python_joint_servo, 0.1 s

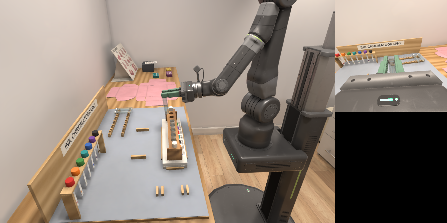R joints -21 9 130 37 -47 -25, 475 -3 220, 99 -10 -13, -10 -99 1, 18. Torso joints 426. Base. Camera 479 782 539, -2 -89 -46, -100 3 -3
arm.servo_j([-0.362, 0.157, 2.260, 0.654, -0.816, -0.431])
arm.gripper.move(0.018)
torso.move(0.426)
base.move(0.000, 0.000, 0.000)

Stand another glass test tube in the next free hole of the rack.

arm.servo_j([-0.500, 0.221, 2.355, 0.681, -1.086, -0.345])
arm.gripper.move(0.000)
